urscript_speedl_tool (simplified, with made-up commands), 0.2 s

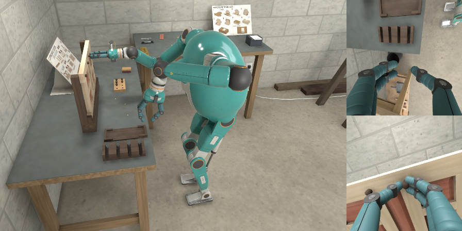R -469 622 1508, -98 1 -20, -19 24 95, 4, tips 0 -11 145, 12 10 147, -12 10 147. L -102 683 964, -27 96 -6, 95 28 16, 27, tips 0 23 146, 12 -22 147, -12 -22 147. Base. Camera 1703, 1 57 82, 100 -1 0

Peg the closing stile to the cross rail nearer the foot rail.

right: speedl(in_tool([0.005, -0.002, 0.004, 0.00, 0.00, 0.00]), a=5)
right: rq_move(255)
right: set_thumb([0.000, 0.000, 0.000])
right: set_index([0.000, 0.000, 0.000])
right: set_middle([0.000, 0.000, 0.000])
left: speedl(in_tool([0.000, 0.000, 0.000, 0.00, 0.00, 0.00]), a=5)
left: rq_move(199)
left: set_thumb([0.000, 0.000, 0.000])
left: set_index([0.000, 0.000, 0.000])
left: set_middle([0.000, 0.000, 0.000])
set_base([0.000, 0.000, 0.00])
